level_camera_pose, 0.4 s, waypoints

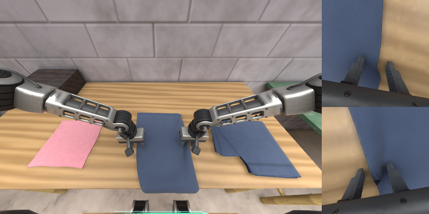R 132 521 222, -9 100 0, -100 -9 0, 44. L -118 521 217, 9 100 0, -100 9 0, 43. Base. Head 0 48. Camera 1335, 0 74 67, 100 0 0
R533630305491600500400491500044 L470630304509600500400509500043 B500500500 E500500

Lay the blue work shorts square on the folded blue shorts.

R533631305491600500400491500033 L471631304509600500400509500033
